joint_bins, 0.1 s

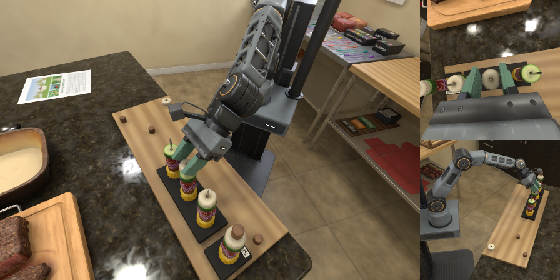R joints -7 29 82 -43 38 -117, 684 -4 181, 62 -35 -70, -49 -87 0, 36. Torso joints 495. Base. Camera 908 151 552, -62 -27 -74, -45 89 5

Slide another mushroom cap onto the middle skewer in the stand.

128 129 129 126 127 130 132 128 128 128 128
